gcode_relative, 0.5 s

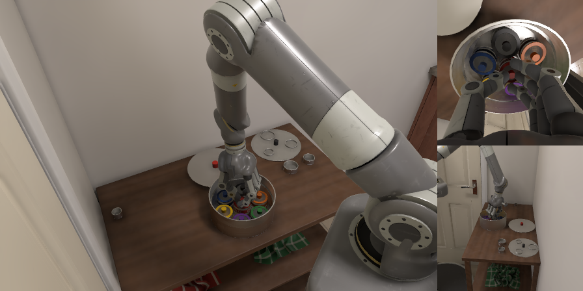R 461 -171 70, -14 9 -99, -96 -26 12, 10, tips 0 -13 175, 30 8 175, 0 20 180, -30 5 175. Base. Camera 125 445 870, 42 -64 -64, -85 -52 -4

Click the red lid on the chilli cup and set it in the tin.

G91 G1 X-0.6 Y2.7 Z-5.0 A-4.5 B-1.1 C0.1 S0.0
